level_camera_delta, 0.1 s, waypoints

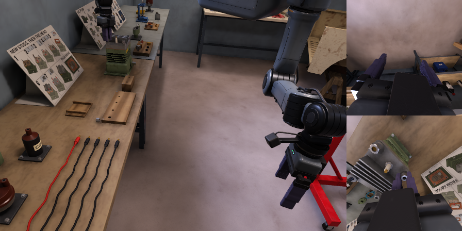R -343 458 1405, 0 100 0, -55 0 -83, 16. L 324 481 409, -11 99 -6, -26 -9 -96, 94. Base. Camera 673, 5 57 82, 100 -8 0

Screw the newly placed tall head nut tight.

R501499499500531500484 L500499499 B500501500
